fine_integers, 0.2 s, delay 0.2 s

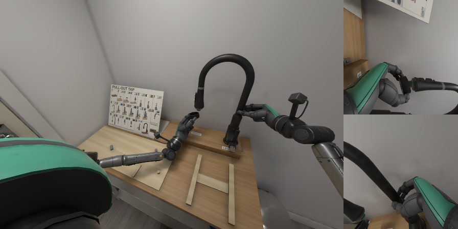R 631 21 1033, 16 90 -40, 99 -16 2, 19, tips 25 29 124, 23 63 125, 5 62 124, -10 43 56, -22 42 51. L 567 222 973, 58 -51 64, -80 -52 31, 45, tips 16 -15 125, 24 -76 125, 6 -75 125, -10 -43 56, -22 -42 51. Base. Head 32 31. Camera 119 48 1339, 67 46 -59, 53 -84 -5
63097,2068,103251,-16425,-14200,-10967,1869,2463,2901,12362,2290,6343,12468,517,6199,12371,-987,4308,5621,-2176,4185,5061,56693,22180,97324,10232,-1632,18540,4478,1600,-1544,12456,2402,-7565,12544,635,-7478,12504,-995,-4283,5604,-2187,-4160,5110,0,0,0,5662,5472

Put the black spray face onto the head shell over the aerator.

63184,2165,103146,-16524,-14062,-10836,399,3067,7090,10156,2008,4174,11578,455,4097,11164,-1002,4290,5604,-2141,4186,5053,59369,21752,97796,9943,-5880,18052,3001,1745,-3762,12048,2277,-6523,12353,618,-6433,12209,-1023,-4221,5621,-2151,-4164,5122,-10,-1,0,5658,5470
